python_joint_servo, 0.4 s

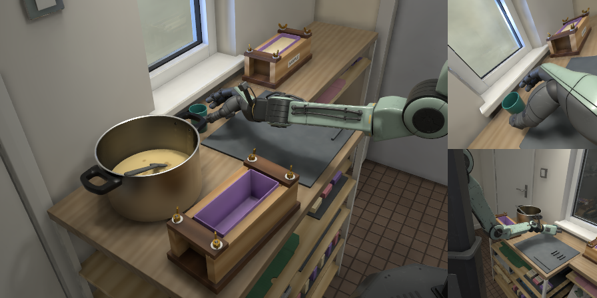R joints 43 17 64 -58 -23 137, 578 -529 69, 82 -36 -45, -41 -91 0, 77, tips 20 8 149, 31 104 150, 8 104 150, -13 49 80. Torso joints 682. Base. Camera 757 498 703, -17 -78 -60, -97 24 -4
arm.servo_j([0.751, 0.291, 1.115, -1.006, -0.409, 2.383])
arm.gripper.move(0.077)
arm.move_thumb(0.020, 0.008, 0.149)
arm.move_index(0.031, 0.104, 0.150)
arm.move_middle(0.008, 0.104, 0.150)
arm.move_ring(-0.013, 0.049, 0.080)
torso.move(0.682)
base.move(0.000, 0.000, 0.000)

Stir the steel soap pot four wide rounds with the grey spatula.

arm.servo_j([0.800, 0.228, 1.341, -0.489, -0.439, 1.786])
arm.gripper.move(0.048)
arm.move_thumb(0.020, 0.024, 0.149)
arm.move_index(0.031, 0.088, 0.150)
arm.move_middle(0.008, 0.088, 0.150)
arm.move_ring(-0.013, 0.049, 0.079)
